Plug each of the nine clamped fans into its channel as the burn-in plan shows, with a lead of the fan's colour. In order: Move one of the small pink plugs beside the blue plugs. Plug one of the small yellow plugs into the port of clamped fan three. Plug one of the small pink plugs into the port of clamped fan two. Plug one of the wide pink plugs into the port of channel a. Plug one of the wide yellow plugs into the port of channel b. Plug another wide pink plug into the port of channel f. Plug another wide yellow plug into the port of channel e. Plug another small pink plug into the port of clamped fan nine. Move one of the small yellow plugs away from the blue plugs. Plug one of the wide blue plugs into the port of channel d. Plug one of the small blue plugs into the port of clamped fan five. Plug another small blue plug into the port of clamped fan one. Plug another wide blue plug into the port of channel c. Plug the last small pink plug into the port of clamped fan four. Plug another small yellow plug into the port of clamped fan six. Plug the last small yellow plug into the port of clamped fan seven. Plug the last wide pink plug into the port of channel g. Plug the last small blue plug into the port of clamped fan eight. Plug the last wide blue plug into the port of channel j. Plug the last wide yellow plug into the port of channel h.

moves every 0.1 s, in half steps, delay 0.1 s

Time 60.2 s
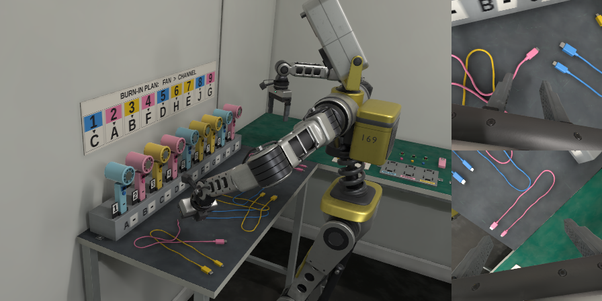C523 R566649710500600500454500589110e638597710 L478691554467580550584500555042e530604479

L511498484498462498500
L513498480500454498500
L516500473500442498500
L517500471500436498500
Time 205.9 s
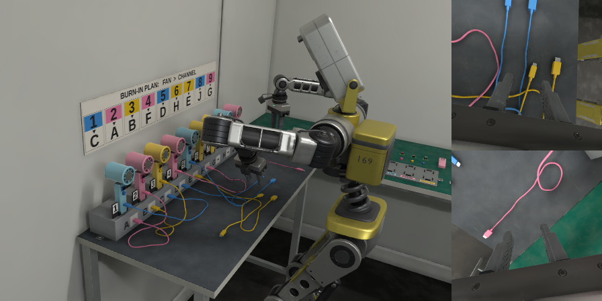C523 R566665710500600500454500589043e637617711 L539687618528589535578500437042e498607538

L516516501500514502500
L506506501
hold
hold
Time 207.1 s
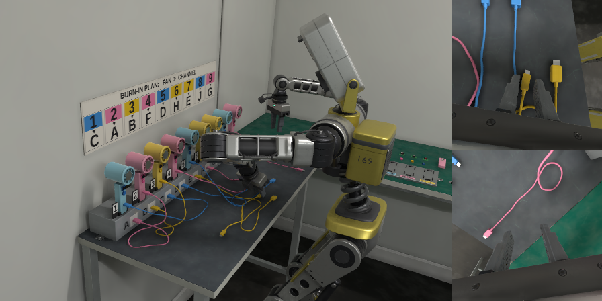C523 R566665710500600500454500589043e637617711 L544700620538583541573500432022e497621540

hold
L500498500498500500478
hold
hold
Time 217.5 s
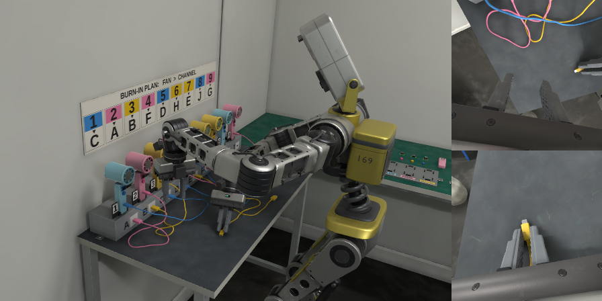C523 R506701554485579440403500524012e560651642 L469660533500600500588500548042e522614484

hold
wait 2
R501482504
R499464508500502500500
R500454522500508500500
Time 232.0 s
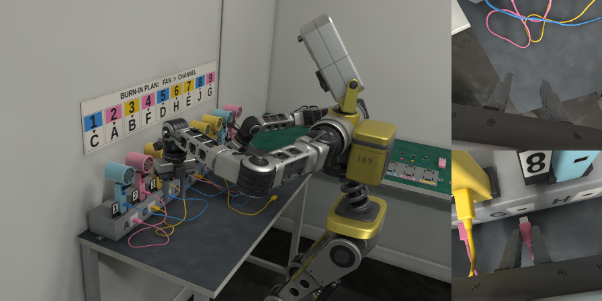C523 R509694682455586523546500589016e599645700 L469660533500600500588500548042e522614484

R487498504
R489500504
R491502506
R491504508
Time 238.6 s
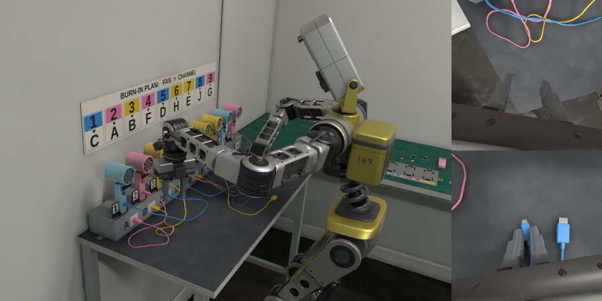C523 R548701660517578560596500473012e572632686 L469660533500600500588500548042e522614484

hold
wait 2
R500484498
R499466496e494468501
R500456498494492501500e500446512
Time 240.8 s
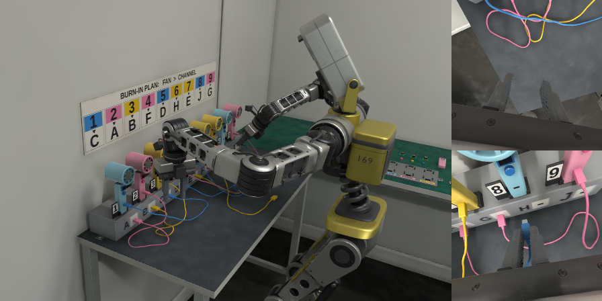C523 R521676693444577530547500588012e612613710 L469660533500600500588500548042e522614484

R465498518
R479500510
hold
hold
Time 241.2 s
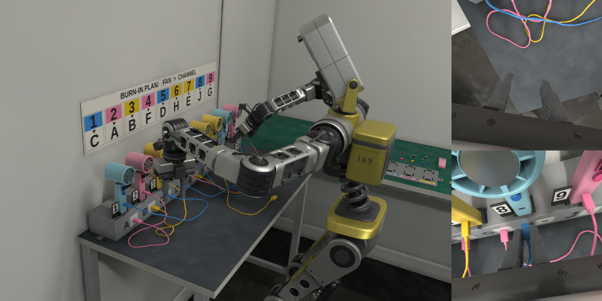C523 R516675696443577530546500589012e609613709 L469660533499600500588500548042e522614484

hold
hold
R492498503
R483494507500500502500
R483496507
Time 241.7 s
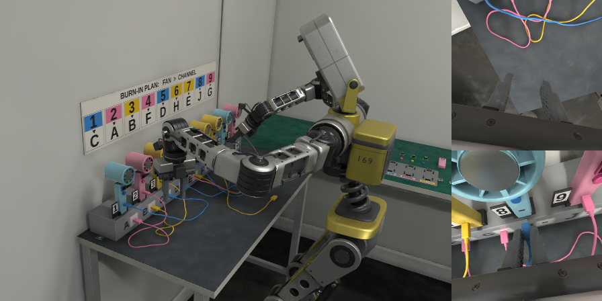C523 R515675696443577530546500589012e609613709 L469660533499600500588500548042e522614484

R487500506
R489500504
R491502506
R491502506
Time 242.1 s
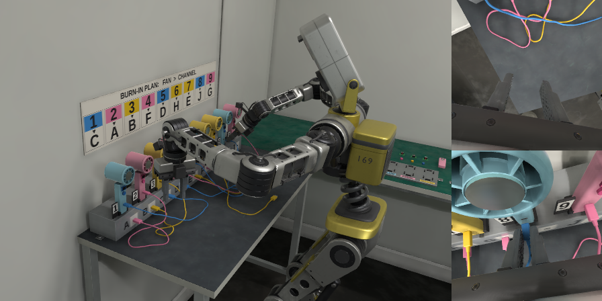C523 R512675698442576530546500589012e607614709 L469660533499600500588500548042e522614484

R489500506
R485500509
R481500509
R481500509
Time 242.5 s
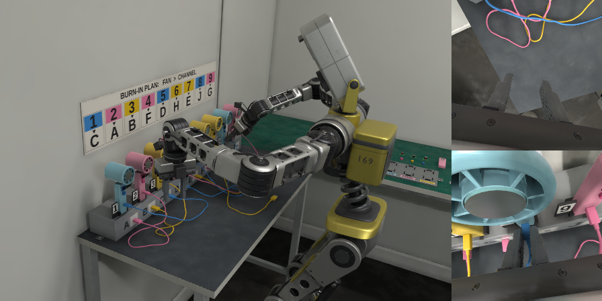C523 R510675698443577529546500589012e606614708 L469660533499600501588500548042e522614484

R483500509
hold
hold
R493500505e500496500
R500500502e504496501
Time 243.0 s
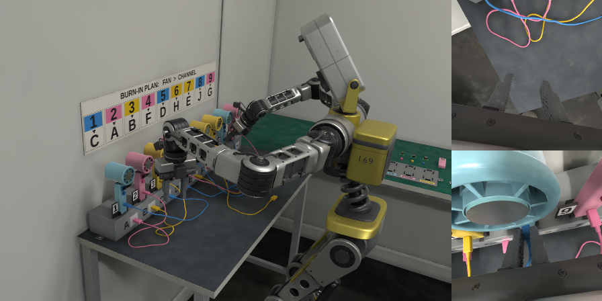C523 R510675698444577529546500589012e605614708 L469660533499600501588500548042e522614484

R502500500
R506500499
hold
hold
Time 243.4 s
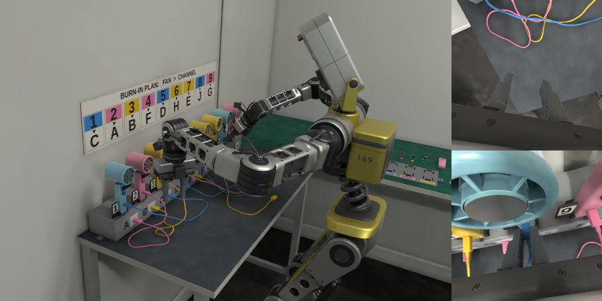C523 R510675698442576530546500589012e606613709 L469660533500600500588500548042e522614484

R502500500500500500500
hold
hold
hold
R500500500500500500500
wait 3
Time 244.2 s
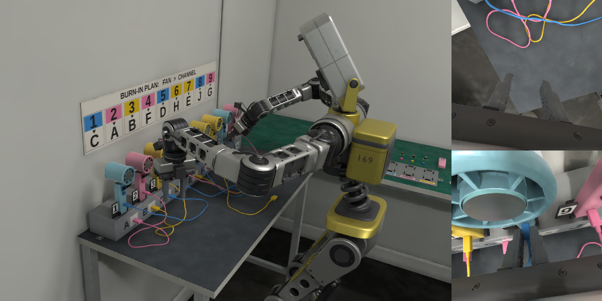C523 R510675698442576529546501589012e606613709 L469660533500600500588500548042e522614484

R500500500500500500513
hold
hold
R506492497
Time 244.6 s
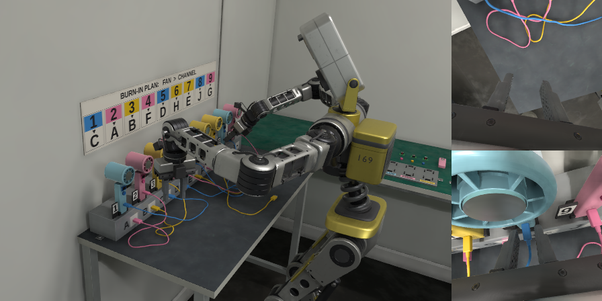C523 R510675698442576529546501589025e606613709 L469660533500600500588500548042e522614484

R515480493
R524470486500504498500
R533466478500508498518
R539478469497516496500
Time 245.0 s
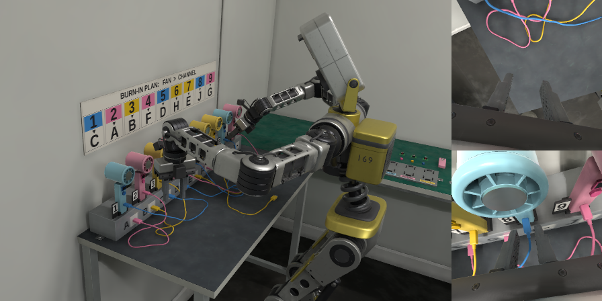C523 R515669695443576531548500588032e609611709 L469660533500600500588500548042e522614484

R544500462497528492500
R552514450494540491500e461494488
R564518436490550490500e451496484
R573514429488556488500e444498479
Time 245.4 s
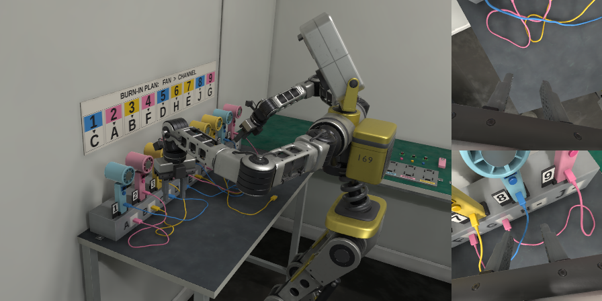C523 R527671684458581541571501570043e603610707 L469660533500600500588500548042e522614484

R577508426488558488500
R577510426486560490500
R576520424485560493500
R575538428485558493500
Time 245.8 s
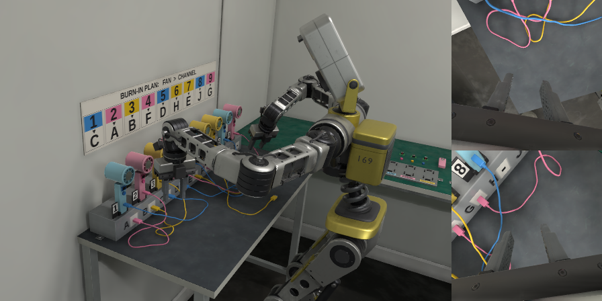C523 R542673670481587545593501538043e594611704 L469660533500600500588500548042e522614484

R570556433485554494500e461546476
R557562444487546498500e473544482
R545558456490536500500
R533544466492526499500
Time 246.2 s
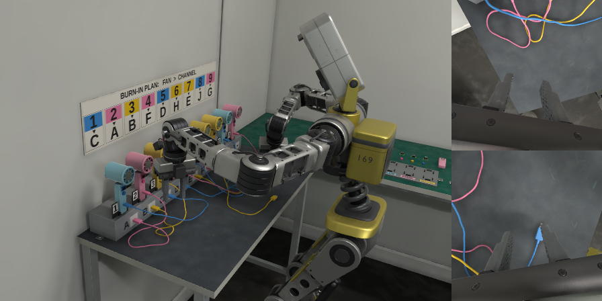C523 R557686655500592539600501498043e585623699 L469660533499600500588500548042e522614484

R523530478494516499500
R512518488496508499500
R505508495498504500500
hold
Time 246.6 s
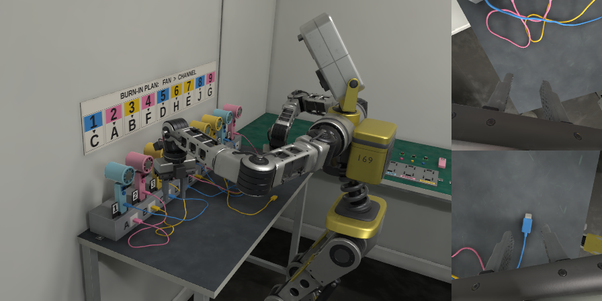C523 R560690652504593536599500489043e585627698 L469660533500600500588500548042e522614484

hold
R498500502502500500490
R499512504508504499500
R499526506512510498500
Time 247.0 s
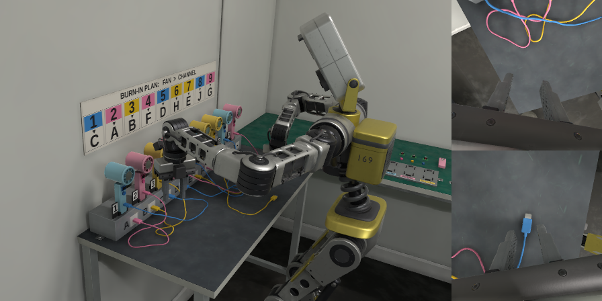C523 R560691652504593537599500488033e585627698 L469660533499600500588500548042e522614484

R497536509516512497500
R498540511518512497500e490552477
R499536508512508498500e502552486
R503530506504504499500
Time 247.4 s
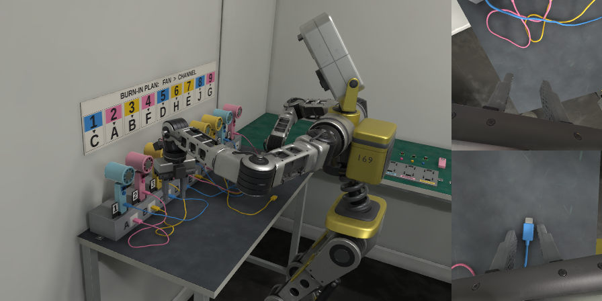C523 R559699654510587548598500479033e582636693 L469660533499600500588500548042e522614484

R502516502
hold
hold
R498500500500500500492
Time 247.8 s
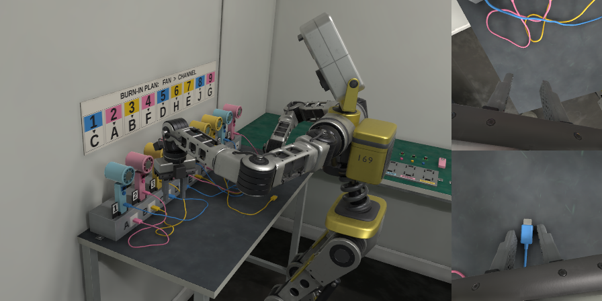C523 R560701655510587548598500479033e582637693 L469660533499600500588500548042e522614484

hold
hold
hold
R500500500500500500495
hold
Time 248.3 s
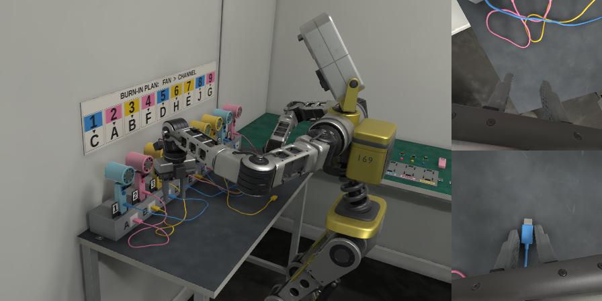C523 R560701655511587548598500479020e582637693 L469660533499600500588500548042e522614484

hold
hold
R500500500500500500481
hold
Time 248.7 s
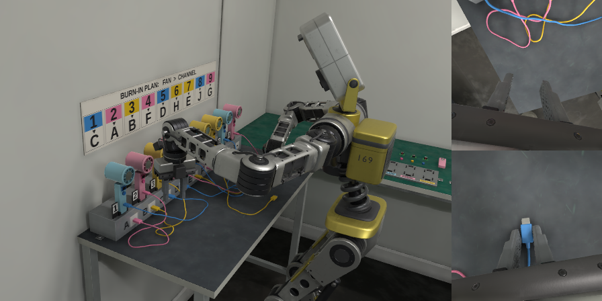C523 R560701655511587548598500479016e582637693 L469660533500600500588500548042e522614484

hold
hold
R500484498
R498466498500498500500
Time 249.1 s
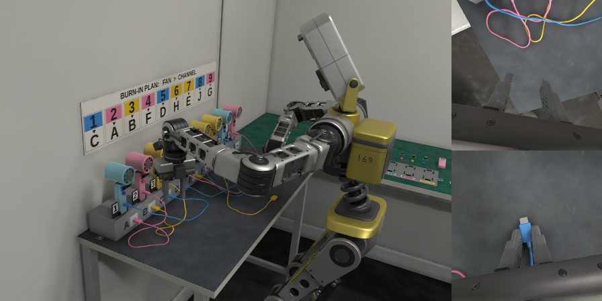C523 R560700654511587548598500479016e582637693 L469660533500600500588500548042e522614484

R497456509500494500500
R497452521502488500500e505452519
R495452541502478500500e517432530
R493454564502468498500e546434545
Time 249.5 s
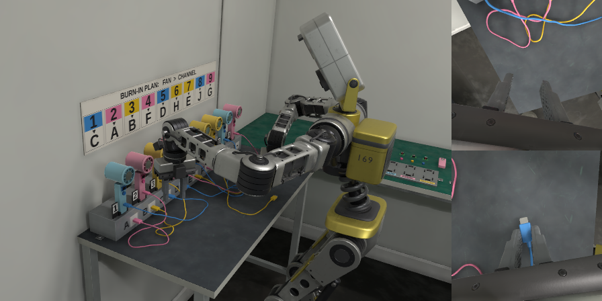C523 R559691658506587549599500486016e582631695 L469660533500600500588500548042e522614484

R490456585500458498500e580440555
R487458602500452500500e607444557
R488474610502446500500
R487492614502442500500
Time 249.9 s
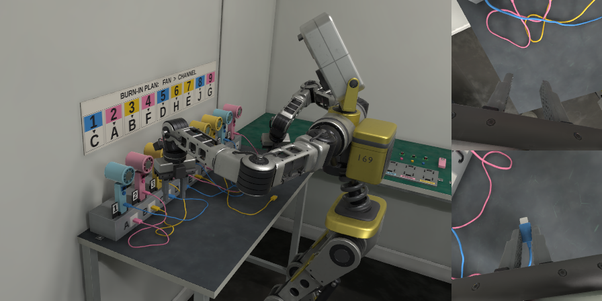C523 R556682681488587549597500525016e606616709 L469660533500600500588500548042e522614484

R486504618502440502500
R486514618502440502500
R478520609500440502500
R466522599500442502500
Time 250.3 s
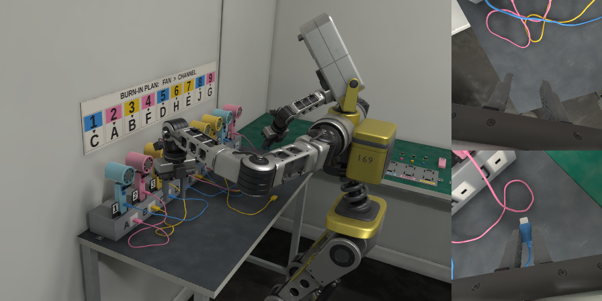C523 R554683703469586541580500560016e629615711 L469660533500600501588500548042e522614484

R449526582502448502500
R436530564502454502500
R433528546500466502500
R437526535500478500500
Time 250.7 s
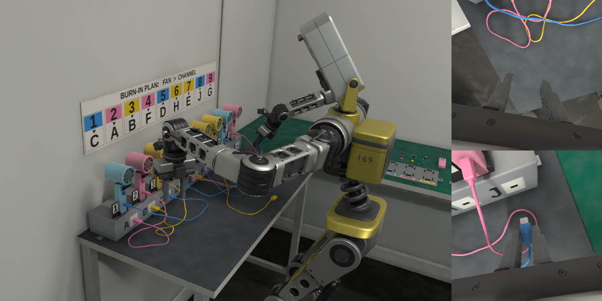C523 R540690721455585526550500587016e632617711 L469660533499600500588500548042e522614484

R449520525500490500500e448498503
R464516514
R481508507
hold
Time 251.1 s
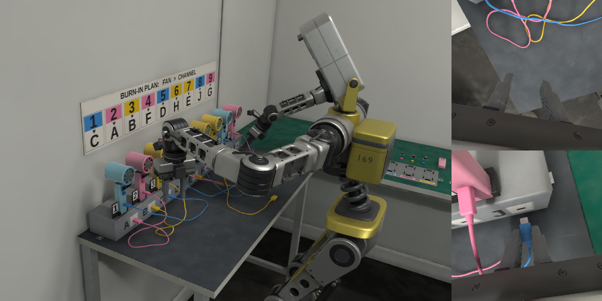C523 R532693726454585524546500589016e624617711 L469660533499600500588500548042e522614484

hold
R500500498
hold
R494502501
R490504502
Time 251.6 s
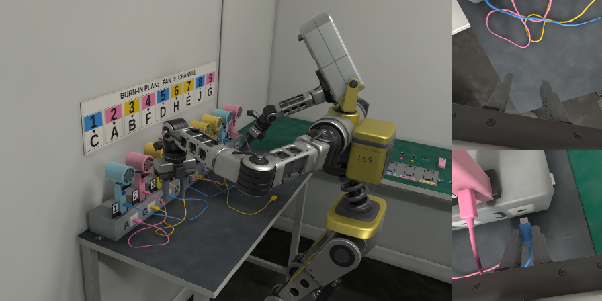C523 R532693726454585524546500589016e623617711 L469660533499600500588500548042e522614484

R489504504
R489502504
R491502506
R491502508
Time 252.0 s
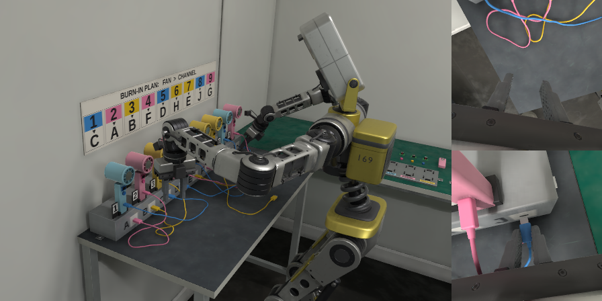C523 R530694727454585524546500589016e621617711 L469660533500600500588500548042e522614484

R489502506
R489500506
R485500507
R481500509
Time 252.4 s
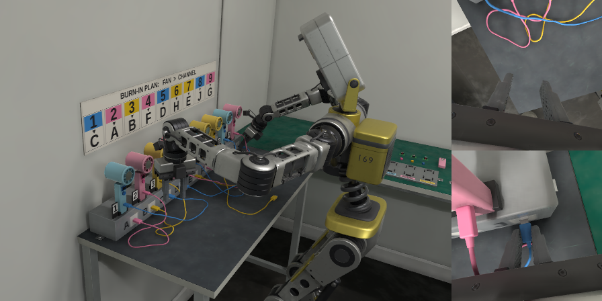C523 R529694727454586524546500589016e619618711 L469660533499600501588500548042e522614484

R481500509
R479500510
hold
hold
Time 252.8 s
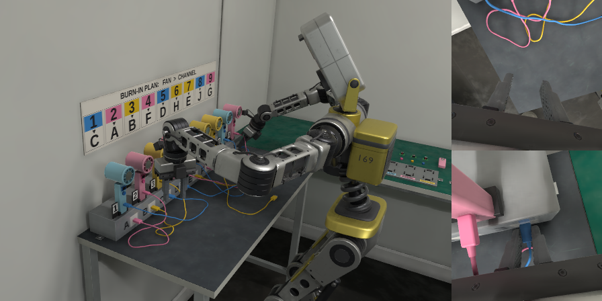C523 R527694728455586524546500589016e617618711 L469660532499600501588500548042e522614484

R490500504
R496500501
R500500500
R502500498
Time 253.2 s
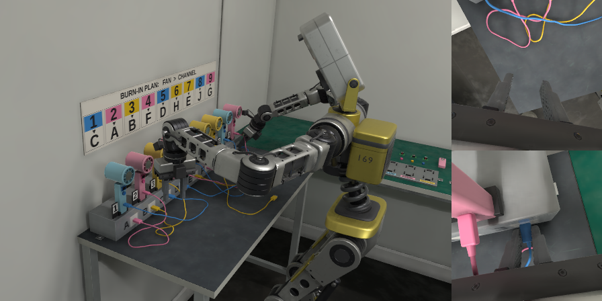C523 R527694728454586524546499589016e618618711 L469660533500600500588500548042e522614484

hold
hold
R502500498500498500513
hold
R502500498498500500500
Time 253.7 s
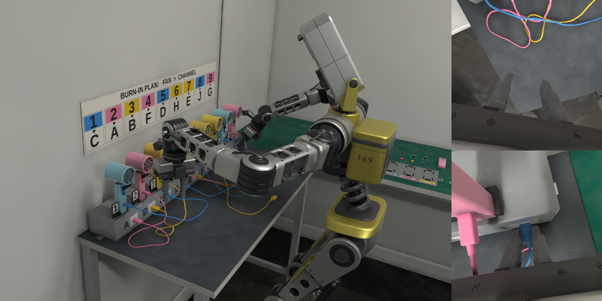C523 R527694728454585524546499589016e618618711 L469660533500600500588500548042e522614484

hold
hold
hold
R502498500
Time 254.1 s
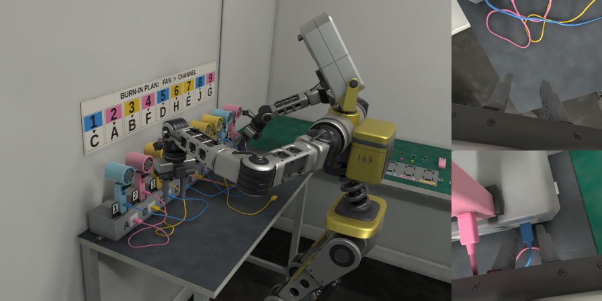C523 R527694728453585524546500589029e619618711 L469660533499600500588500548042e522614484

R508484497
R515468493502500500500
R524448486502496500500
R530438477500490500513
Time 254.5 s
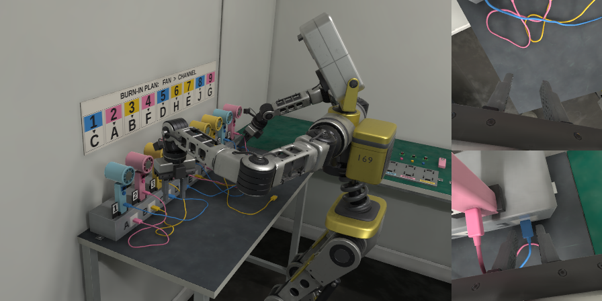C523 R530689726453585524546499589029e624616711 L469660533500600500588500548042e522614484

R527450467500476498500
R519470458500458498500e536488498
R512484453498444498500e526490498
R511488447498436498500
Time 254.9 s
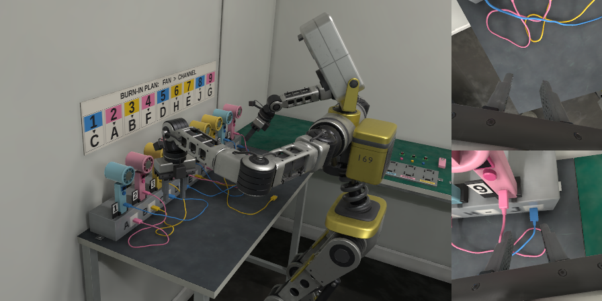C523 R535680718450586513523499597042e633613711 L469660533500600500588500548042e522613484

R511490445500432498500
R511490445499432496500
R509488446500432498500
R509488446502432498500
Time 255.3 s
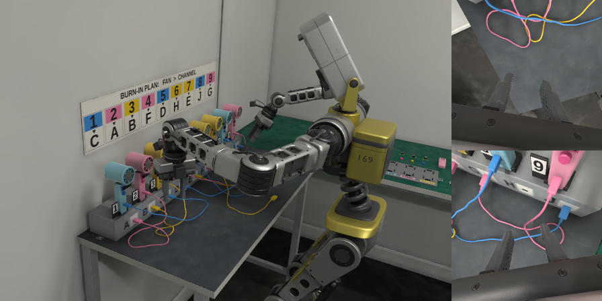C523 R538677706452587486473500596042e634614711 L469660533500600500588500548042e522614484

R511490445502432498500
R511492445502432498500e472494501
R511492445502432500500
R511492445502432500500
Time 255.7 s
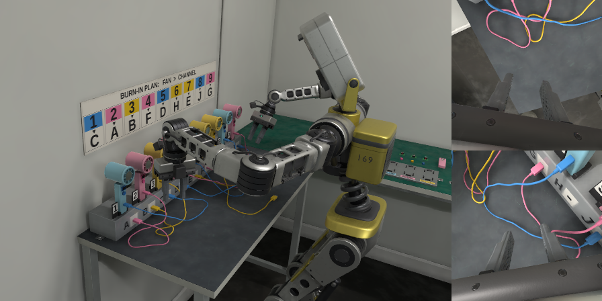C523 R540675694466588466428500570042e628613711 L469660533499600500588500548042e522614484

R511496445502432498500
R511498445502432498500
R511500445502432500500e446494495
R511500445502432500500
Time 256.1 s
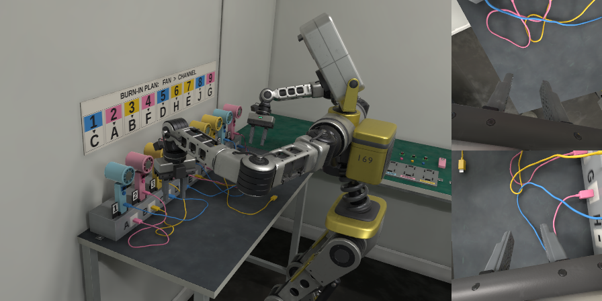C523 R542674684486588455405500531042e621614711 L469660533499600500588500548042e522614484

R511500447502434500500
R511500445502434500500
R511500445502432500500
R511500445502432502500e444494483
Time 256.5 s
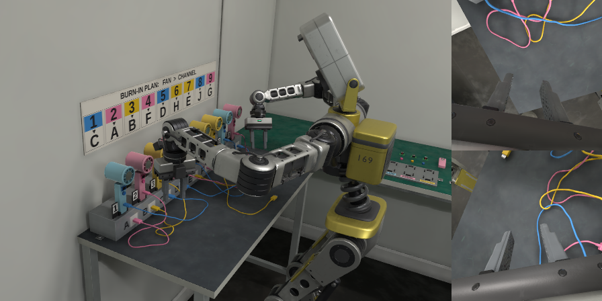C523 R544674671510589455402500479042e609613709 L469660533499600500588500548042e522614484

R511500447502434502500e444490479
R511500447500434502500e441494476
R511502445500434500500e443496473
R511502445502434502500
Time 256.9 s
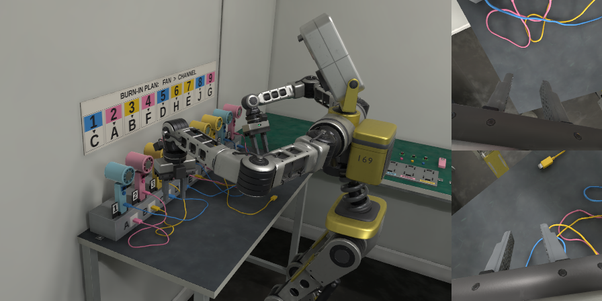C523 R547674658531590469430500428042e593611703 L469660533500600500588500548042e522614484

R511506445502434502500
R511510445500434502500
R511516445500432502500e442502457
R511520445500434502500e446502457
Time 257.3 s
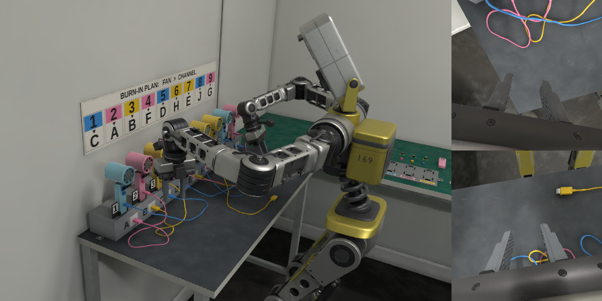C523 R549676646541591489475500403042e580612695 L469660533499600500588500548042e522614484

R511522447500434502500e447506452
R511524447498434502500e451506450
R511526445498434502500
R511526445498434502500
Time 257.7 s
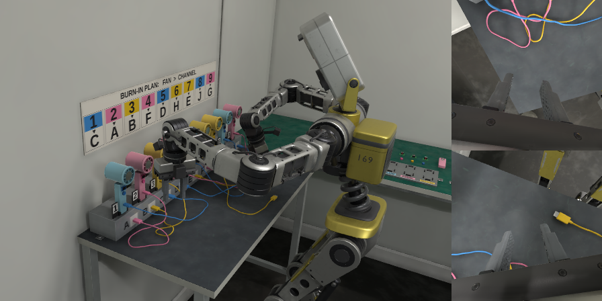C523 R552681634540591511527500404042e568614684 L469661533500600500588500548042e522615484

R511526445498434502500
R511526447498434502500
R510524452498440502500e468506445
R509522458498446502500
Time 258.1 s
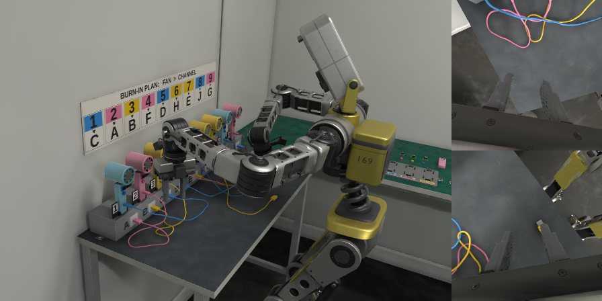C523 R554687622528592528571500429042e560617671 L469660533500600500588500548042e522614484

R507516468498460500500
R505510479498476500500
R500504490498488500500
hold
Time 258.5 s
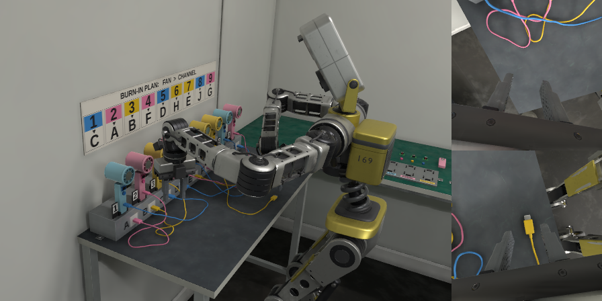C523 R555690616520592533586500449042e557618665 L469660533500600500588500548042e522614484

hold
hold
R502514502506504497485
R505528505511508494500
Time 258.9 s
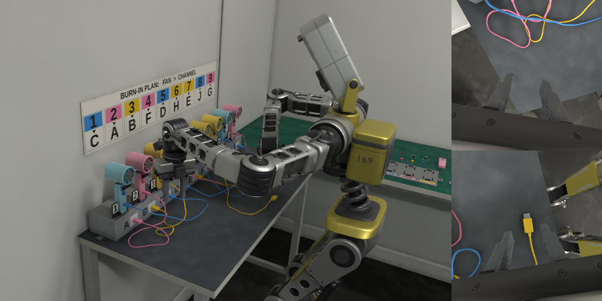C523 R555690615519592533587500450042e557618665 L469660533500600500588500548042e522614484

R505538507515508491500
R503542508515508491500
R503538506510506496500
R503528504504502499500
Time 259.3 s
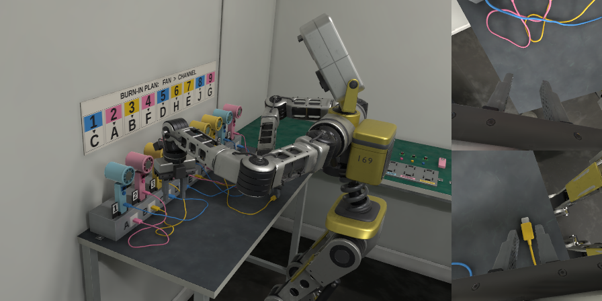C523 R556699617527587541584500445027e556623660 L469660533500600500588500548042e522614484

R500516502
hold
hold
R500502498498500500473
hold
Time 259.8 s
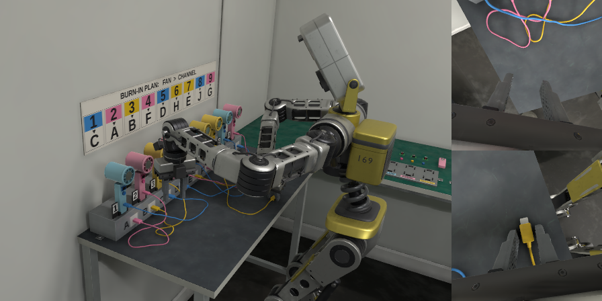C523 R557701617528586542583500445027e556626659 L469660533499600500588500548042e522614484

hold
hold
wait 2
R500484498
R498466498500502500500
